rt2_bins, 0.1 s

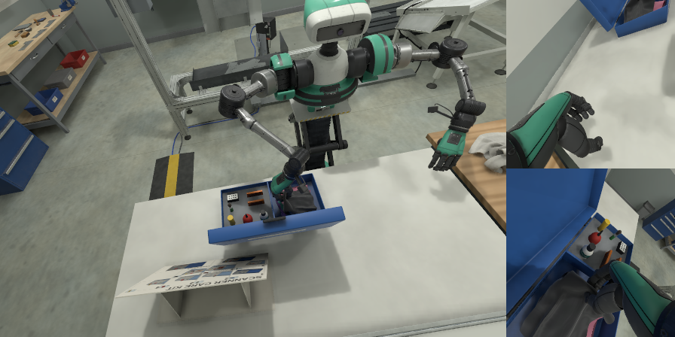R 494 -288 949, 1 24 -97, -1 -97 -24, 0, tips 16 43 122, 21 57 124, 4 57 124, -12 55 122, -28 56 109. L 460 321 965, 0 0 -100, -77 64 0, 44, tips 15 -17 124, 21 -76 126, 4 -76 125, -13 -77 122, -27 -79 109. Base. Camera 974 -364 1781, -62 -4 -78, 12 98 -14

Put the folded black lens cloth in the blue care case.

0 128 126 127 130 128 128 255 128 128 128 128 128 128 128 128 128 128 128 128 128 128 128 128 128 128 128 128 128 138 128 128 128 128 128 128 128 128 128 128 128 128 128 128 128 128 128 128
